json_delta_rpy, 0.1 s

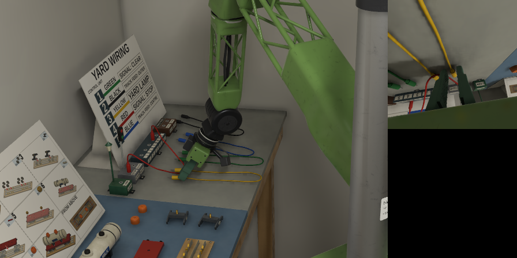R 890 25 9, 32 43 -84, -80 60 1, 20. Base. Camera -586 689 945, 81 -39 -44, -46 -88 -7

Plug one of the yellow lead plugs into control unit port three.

{"arm": {"position": {"x": 2.4, "y": 3.7, "z": -1.5}}}
